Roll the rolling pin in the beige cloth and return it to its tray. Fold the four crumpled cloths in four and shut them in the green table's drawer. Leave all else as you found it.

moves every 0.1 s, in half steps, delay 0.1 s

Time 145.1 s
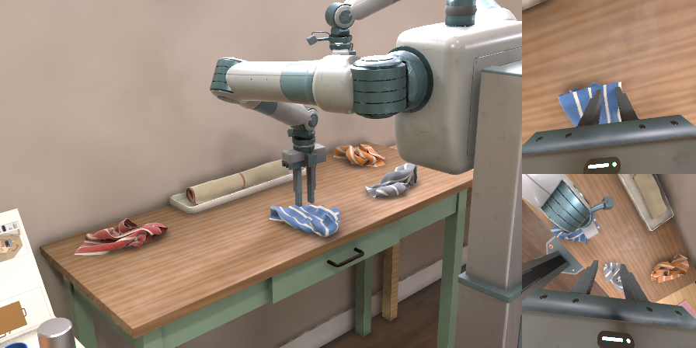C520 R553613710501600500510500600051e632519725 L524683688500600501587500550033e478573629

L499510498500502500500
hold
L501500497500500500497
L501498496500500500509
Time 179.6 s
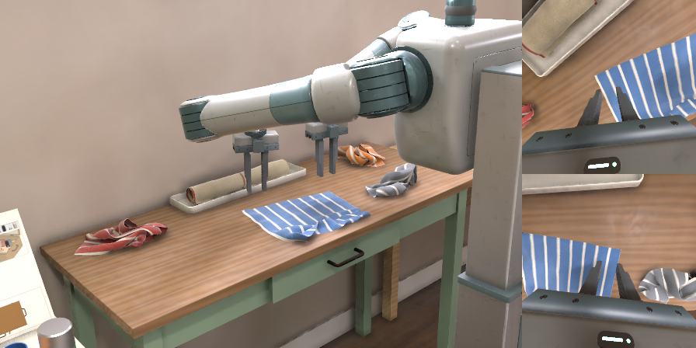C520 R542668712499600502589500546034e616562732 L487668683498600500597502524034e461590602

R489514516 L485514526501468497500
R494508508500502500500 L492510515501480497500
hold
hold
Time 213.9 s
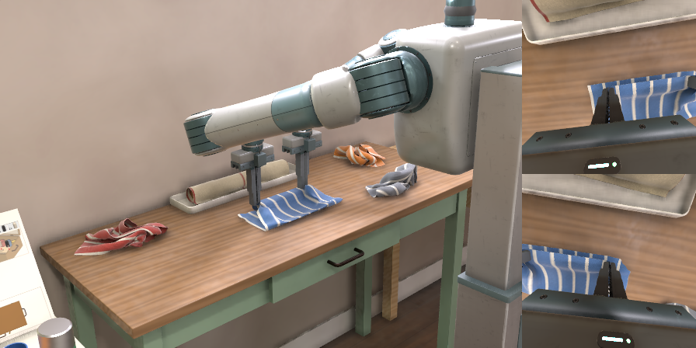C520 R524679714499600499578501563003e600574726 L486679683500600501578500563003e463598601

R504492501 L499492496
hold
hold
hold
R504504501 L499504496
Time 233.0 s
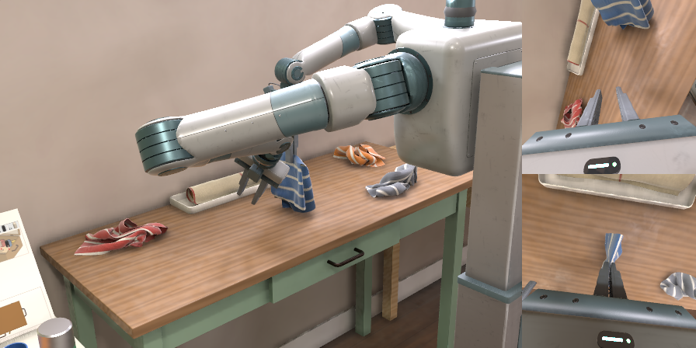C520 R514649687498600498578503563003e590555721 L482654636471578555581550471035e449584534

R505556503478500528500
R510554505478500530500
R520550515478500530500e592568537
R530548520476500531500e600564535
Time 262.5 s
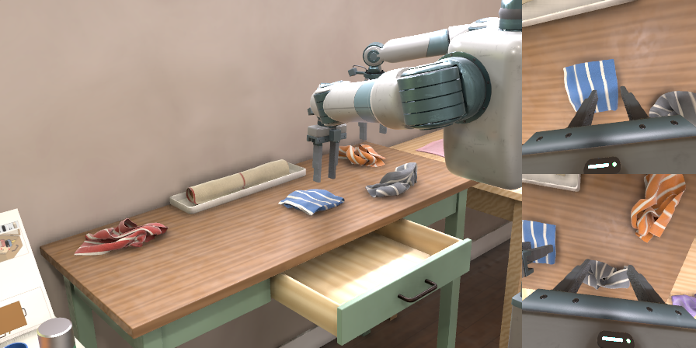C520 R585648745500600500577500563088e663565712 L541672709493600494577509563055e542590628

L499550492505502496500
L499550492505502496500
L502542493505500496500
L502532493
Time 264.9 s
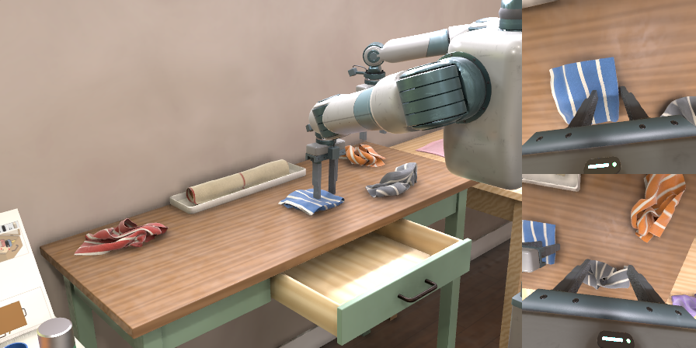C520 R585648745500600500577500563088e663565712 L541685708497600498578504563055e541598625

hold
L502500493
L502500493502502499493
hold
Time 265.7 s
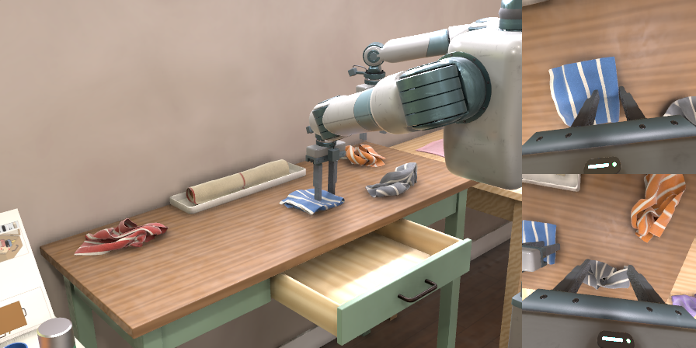C520 R585648745500600500577500563088e663565712 L541686708497600498578504562048e541599625

L500502494
hold
L500502494500500500492
hold
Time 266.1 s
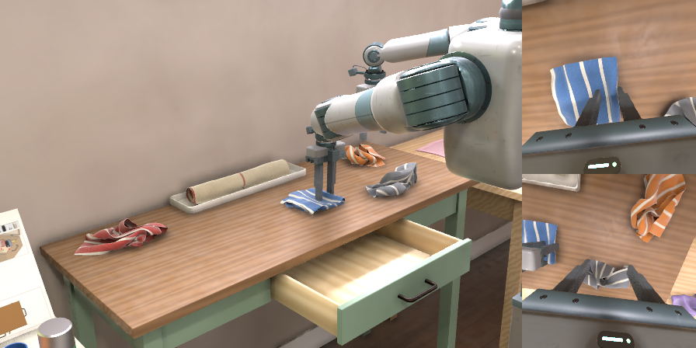C520 R585648745500600500577500563088e663565712 L541687708496600498578504562039e542599625

hold
hold
L500502494502498499492
hold
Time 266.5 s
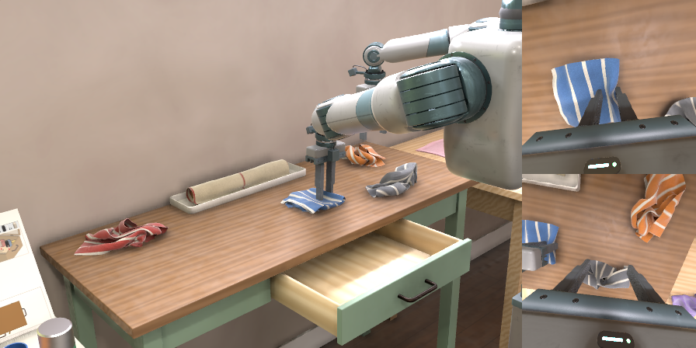C520 R585648745500600500577500563088e662565712 L540687708496600498578504562031e543598626

hold
L502502493
L502502493501500497492
hold
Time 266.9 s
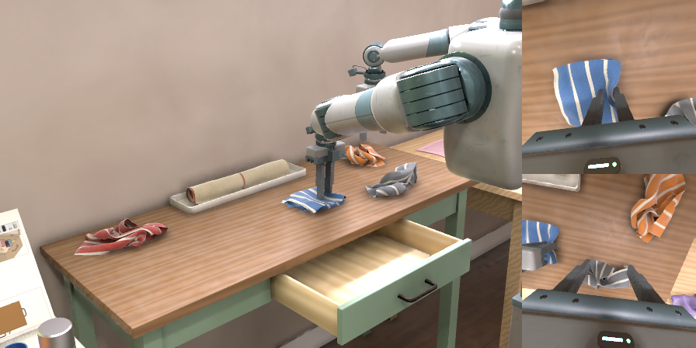C520 R585648745500600500577500563088e662565712 L540687708496600498578504563024e542599625

L500502494499500498492
hold
L499502492500500500500
hold
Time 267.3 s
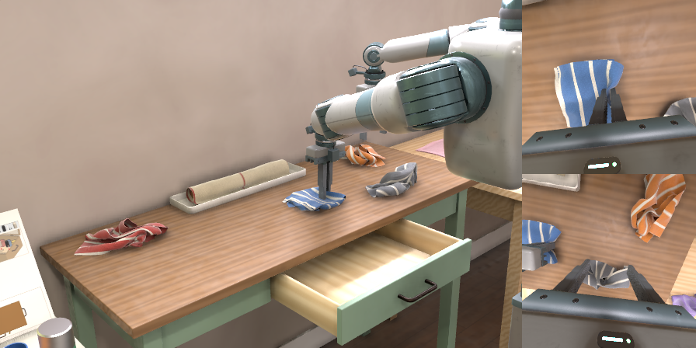C520 R585648745500600500577500563088e663565712 L541687708497600498578504563008e543598626

hold
hold
hold
L499504492
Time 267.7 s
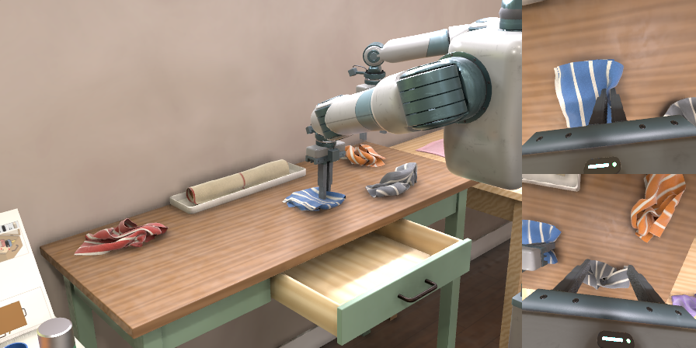C520 R585648745500600500577500563088e662565712 L541687708497600498578504563008e542599626

hold
hold
L499502492
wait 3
L499504492
hold
L499502492
hold
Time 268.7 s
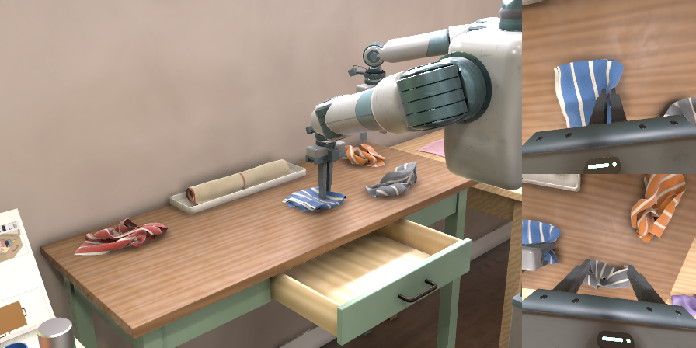C520 R585648745500600500577500563088e662565712 L541687708497600498578504563008e543598626

hold
L499504492
hold
L499502492
hold
hold
L499504492
hold
L499502492
hold
hold
L499504492
hold
hold
L499502492
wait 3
L499504492
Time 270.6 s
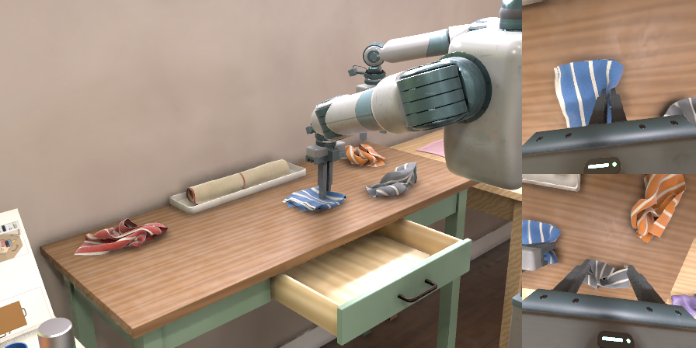C520 R585648745500600500577500563088e662565712 L541687708497600498578504563008e543599626

hold
L499502492
hold
hold
L499504492
hold
hold
L499502492
hold
hold
L499504492
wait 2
L499502492
hold
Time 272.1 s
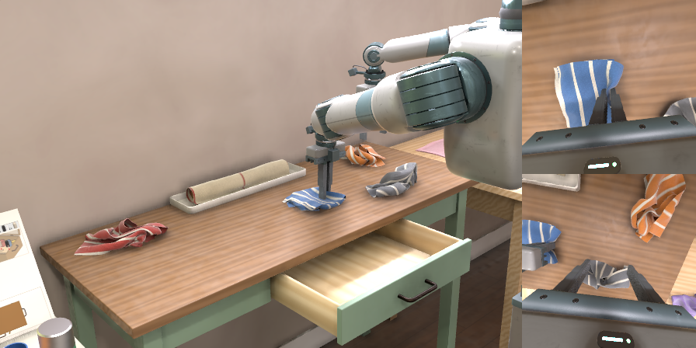C520 R585648745500600500577500563088e662565712 L541687708497600498578504563008e543599626

hold
L499504492
hold
hold
L499502492
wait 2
L499488490501500497500
L496472487504500494500
L492448484508500491495
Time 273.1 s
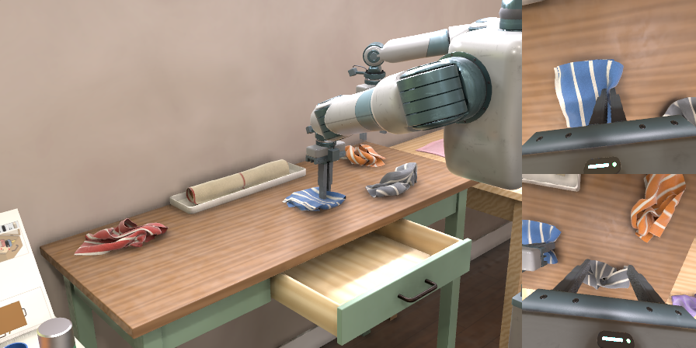C520 R585648745500600500577500563088e662565712 L541686708497600498578503563007e542599625

L491426480509500489500
L493412477510500486500
L494408477510500484500
L496408474508500487500
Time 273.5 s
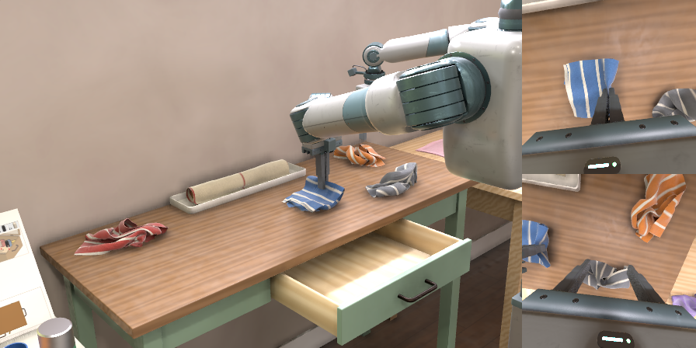C520 R585648745500600500577500563088e663565712 L539675705503600504578495563003e527598619

L500410473507500489500e438472472
L503412470506500492500e443468473
L507412464504500492500
L512414460504500492500
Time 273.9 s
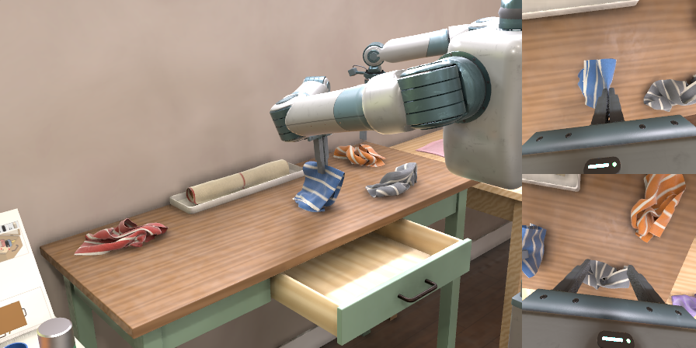C520 R585648745500600500577500563088e663565712 L539661702508599508577488562003e515594613

L516416459504500492500
L515428463504500492500
L515444468
L510464478
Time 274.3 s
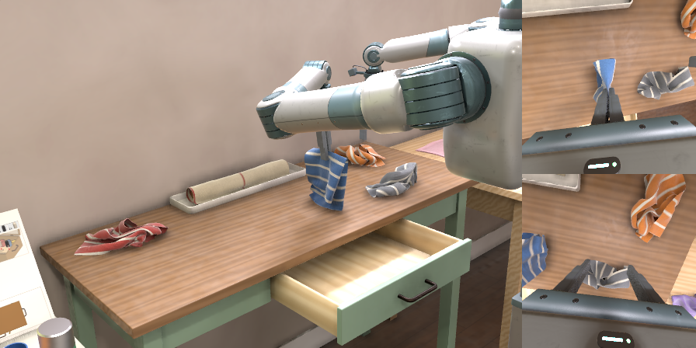C520 R585648745500600500577500563088e663565712 L542649696512599511577484562003e506591608

L504480488501500497500
hold
hold
hold
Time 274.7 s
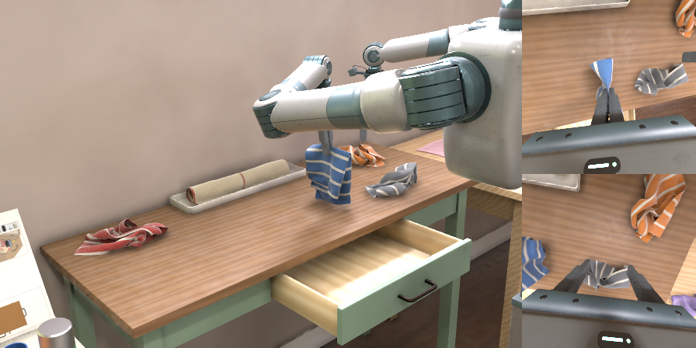C520 R585648745500600500577500563088e663565712 L542645694513598511576483562003e504590607

hold
hold
L499500498
L500500500
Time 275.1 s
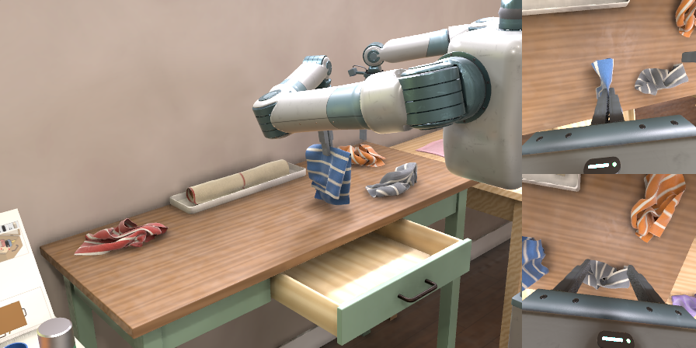C520 R585648745500600500577500563088e663565712 L542645694514598511576483562003e504590607

hold
hold
hold
hold
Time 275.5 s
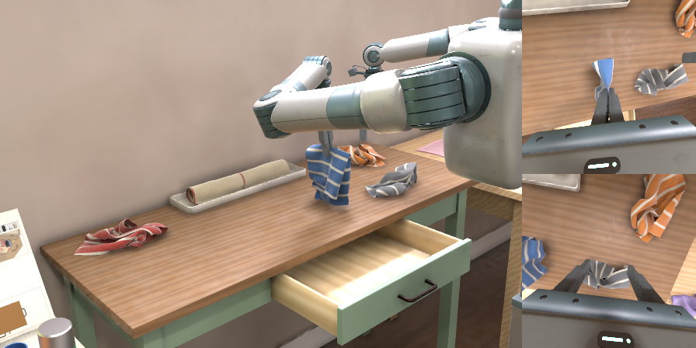C520 R585648745500600500577500563088e663565712 L542646695513598511576483562003e505590607

hold
hold
hold
hold
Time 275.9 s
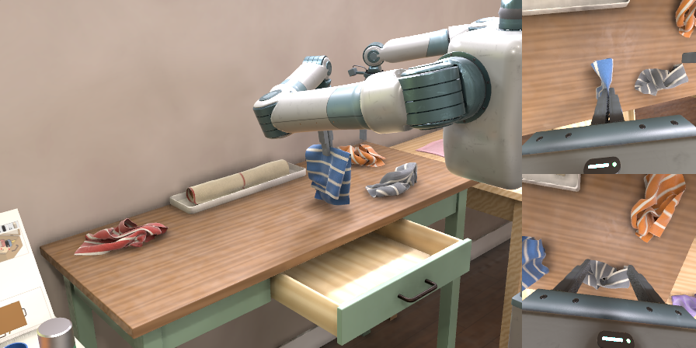C520 R585648745500600500577500563088e663565712 L542646695513598511576483562003e505590607

hold
hold
hold
hold
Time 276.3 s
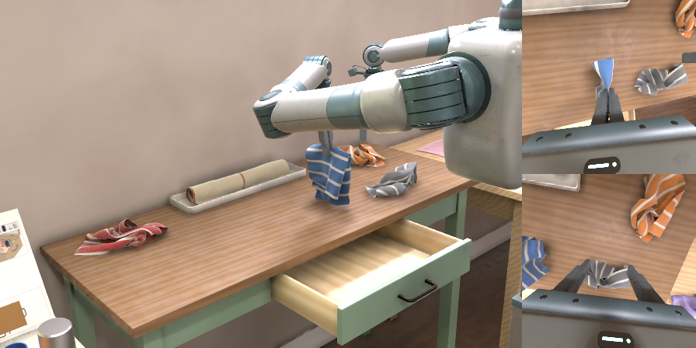C520 R585648745500600500577500563088e663565712 L542646695513598511576483562003e505590607

hold
hold
hold
hold
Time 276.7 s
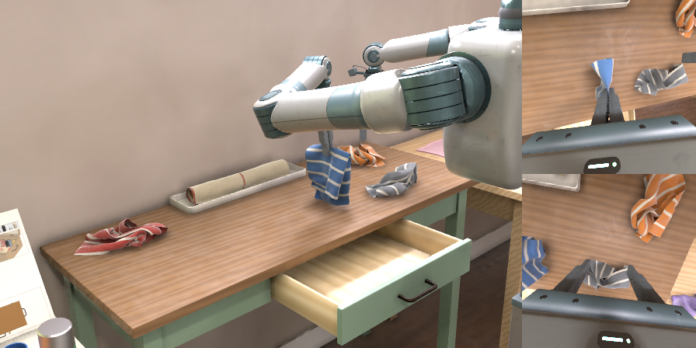C520 R585648745500600500577500563088e663565712 L542646695513598511576483562003e505590607

hold
hold
hold
hold
hold
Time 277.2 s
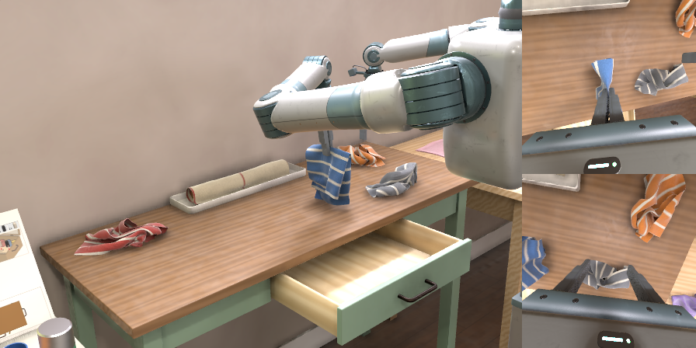C520 R585648745500600500577500563088e663565712 L542646695513598511576483562003e505590607

L517492486
L534484476
L562476459
L581472446
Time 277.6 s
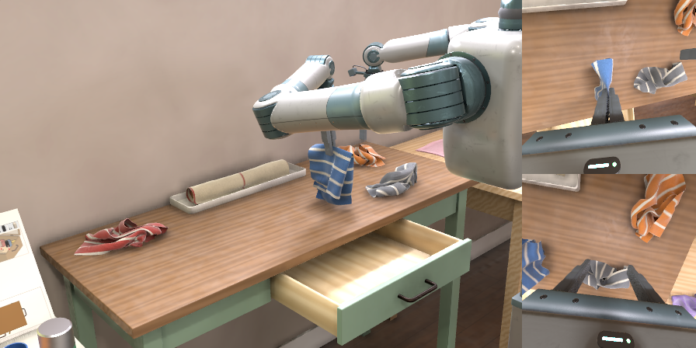C520 R585648745500600500577500563088e663565712 L545645693513598511576483562003e504590607

L593474438
L598478434e508506506
L598484434
L600488432
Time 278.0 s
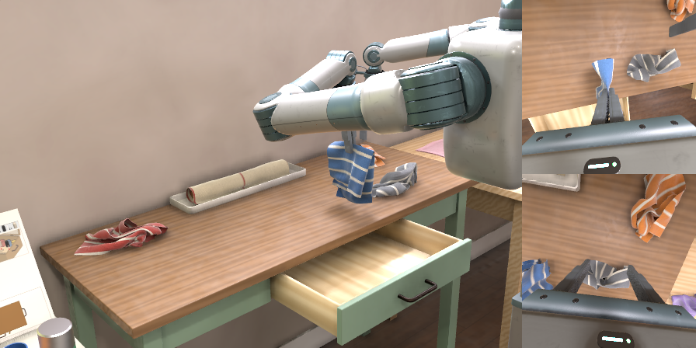C520 R585648745500600500577500563088e663565712 L560641684513598512576483562003e505591607

L600494432
L599498430
L604504426
L609512420
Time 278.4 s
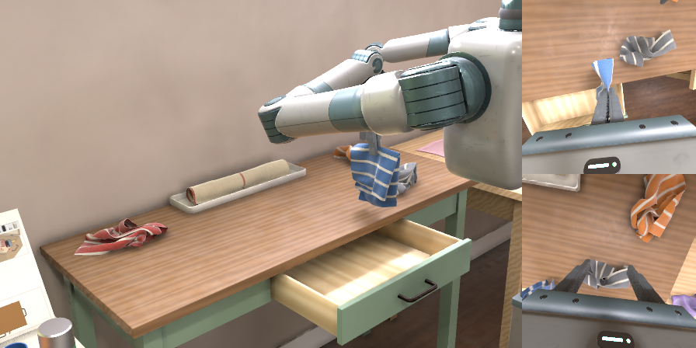C520 R585648745500600500577500563088e663565712 L576640674513598512576483562003e507593608

L614522416
L609532416
L596538426
L577544439e539538508
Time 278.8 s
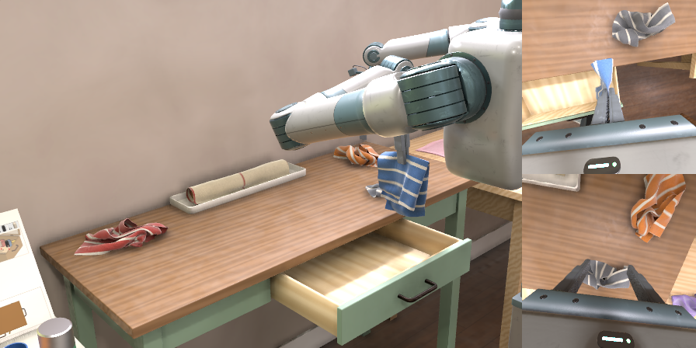C520 R585648745500600500577500563088e663565712 L594644661513598511576483562003e514599611

L551550458e525534500
L532558475501500497500
L517570486
L511582494503500497500
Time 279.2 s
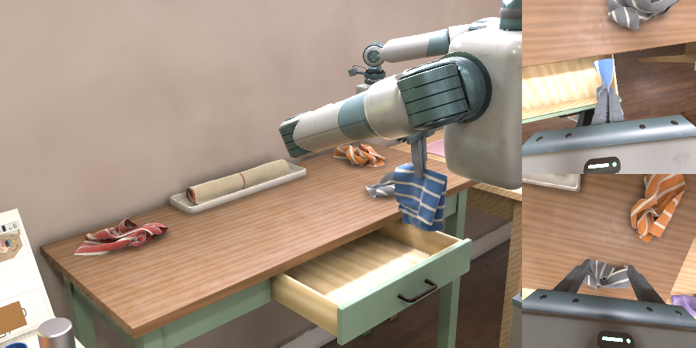C520 R585648745500600500577500563088e662565712 L603652655514598511576482562003e519605612

L507590496
L507594496503500497500
L503592497503500495500
L501588497504500494500
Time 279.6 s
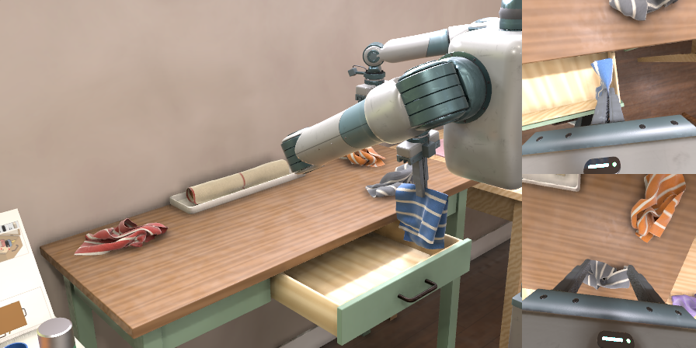C520 R585648745500600500577500563088e662565712 L604667655515598512576481562003e520614608

L496580495509500489500
L491572490512500486500
L482564483515500482500e454548423
L473558475517500480500e446544412
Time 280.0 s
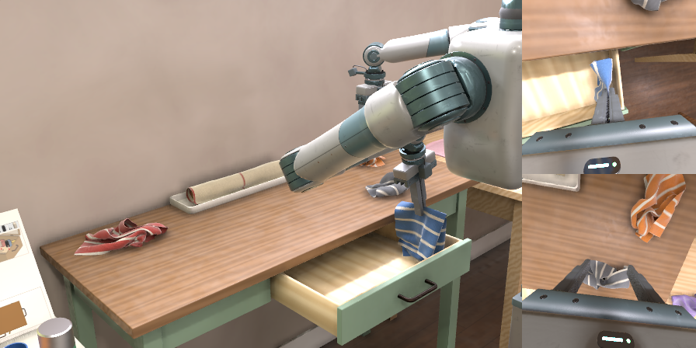C520 R585648745500600500577500563088e662565712 L604680654520597516575474561003e519623600

L467554471517500480500
L465552469518500479500
L465550469518500479500
L464550468518500479500
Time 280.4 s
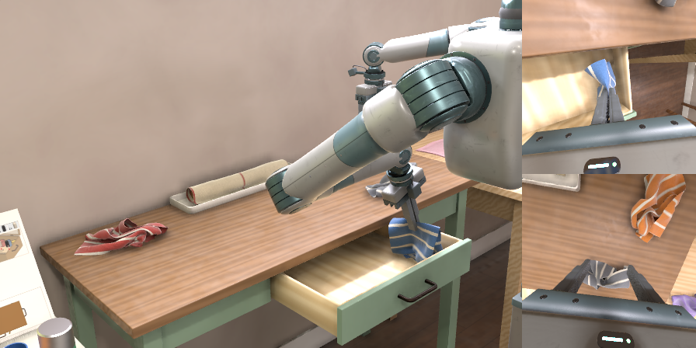C520 R585648745500600500577500563088e662565712 L598690650531592525571460558003e510630586

L464548468518500479500
L462548466518500477500
L462544466516500478500
L459542465516500478500
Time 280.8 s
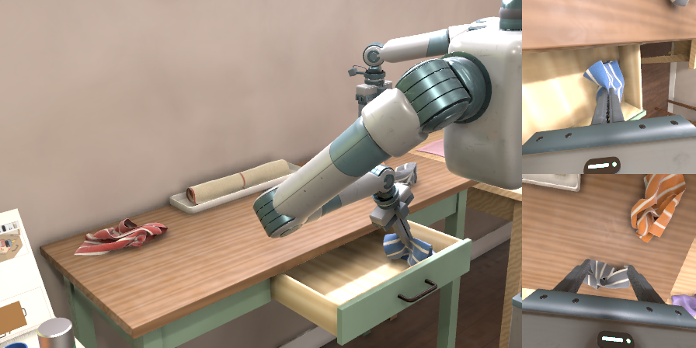C520 R585648745500600500577500563088e663565712 L593698645541585534566447553003e503635568

L459536465515500480500e465500413
L459534465513500483500e466494423
L459530465513500487500e470488434
L460526467510500491500
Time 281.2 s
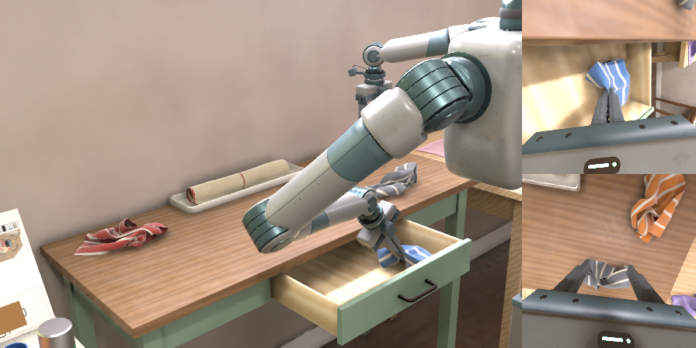C520 R585648745500600500577500563088e663565712 L586704640550577540560436549003e497636552

L460524467508500491500
L462522466506500492500
L465516471506500492500
L474510477
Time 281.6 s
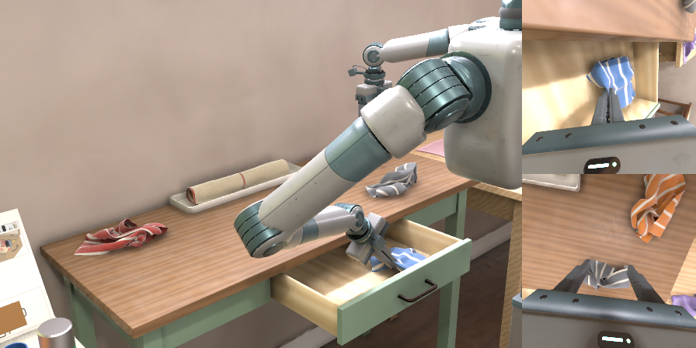C520 R585648745500600500577500563088e662565712 L580708635553573543557431546003e493634543

L484504484503500497500
hold
hold
hold
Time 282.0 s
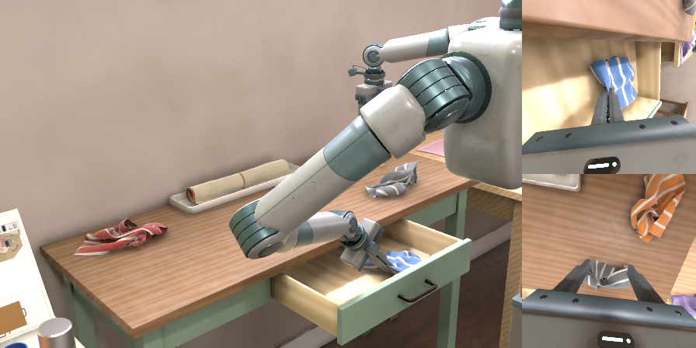C520 R585648745500600500577500563088e662565712 L577709632555571544555430545003e491633539

hold
hold
hold
L502500499
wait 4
L501496497500500500510
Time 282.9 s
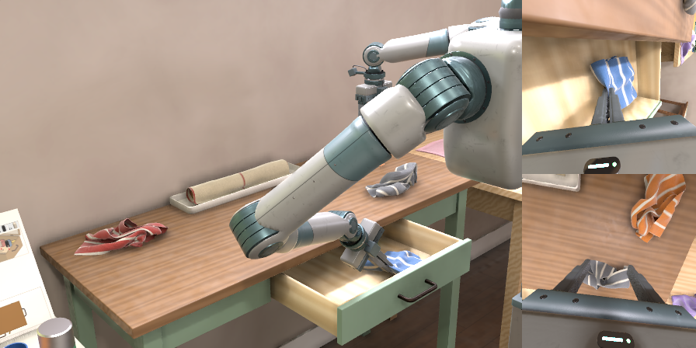C520 R585648745500600500577500563088e662565712 L577709633555571544555430544003e491633539

L501496497500500500519
L499494496
L496492495
L493488492
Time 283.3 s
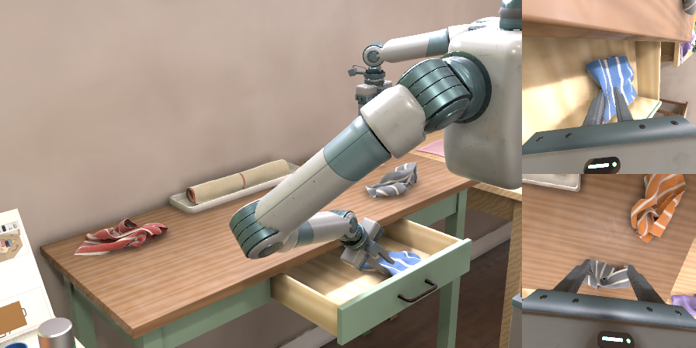C520 R585648745500600500577500563088e662565712 L577709632555571544555430545022e491633539

L490484489500500500503
L484476484
L479470480
L471462476
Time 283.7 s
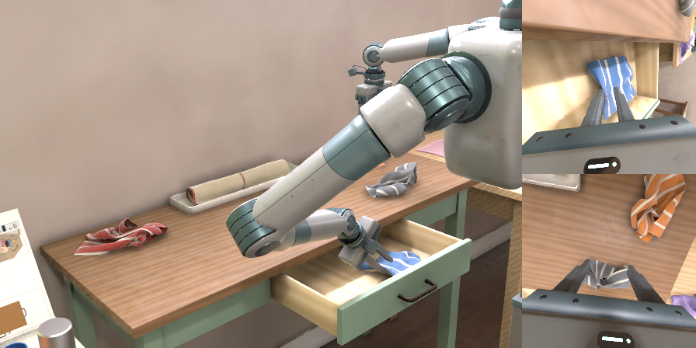C520 R585648745500600500577500563088e662565712 L575706631555571544555430545025e490631538

L469460475
L476468478
hold
L498492492
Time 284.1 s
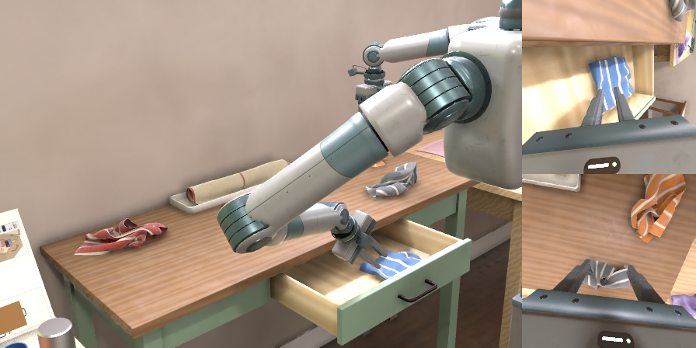C520 R585648745500600500577500563088e662565712 L571701627555571544555430545025e486626533

hold
hold
hold
L497486503497500505503
L494472506493500511508
